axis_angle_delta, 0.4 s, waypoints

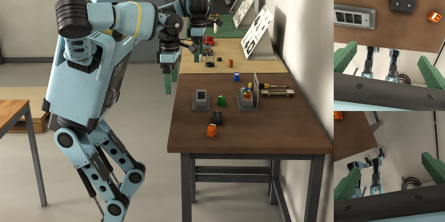R 382 -323 277, 0 0 -100, 0 -100 0, 110. L 433 27 280, 0 0 -100, 0 -100 0, 110. Base. Camera 635 -1627 758, -19 90 -40, 98 19 -3

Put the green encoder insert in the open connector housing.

right position: -0.2 0.1 0.1; rotation: -0.90 -0.44 0.02 0.1
left position: -0.2 0.1 0.1; rotation: -0.47 -0.88 0.02 0.2
base: 1.7 -0.3 -2.2
